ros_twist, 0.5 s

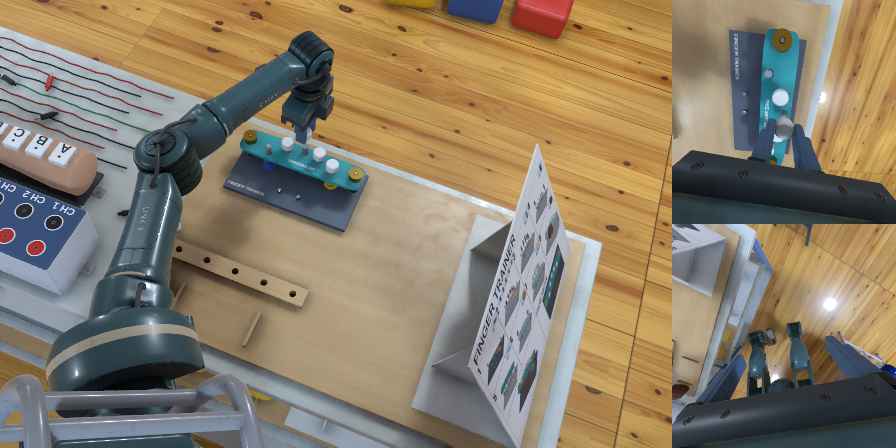R 335 -109 328, 0 0 -100, 0 -100 0, 110. L 422 663 136, -1 2 -100, 72 69 1, 24. Base. Camera 150 -115 1217, 21 45 -87, 95 -31 7

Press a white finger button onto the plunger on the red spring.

right_twist: {linear: {x: 0.000, y: 0.000, z: 0.000}, angular: {x: 0.00, y: 0.00, z: 0.00}}
right_gripper: {position: 0.110}
left_twist: {linear: {x: 0.003, y: -0.004, z: -0.065}, angular: {x: 0.00, y: -0.01, z: 0.00}}
left_gripper: {position: 0.000}
cmd_vel: {linear: {x: 0.000, y: 0.000}, angular: {z: 0.000}}
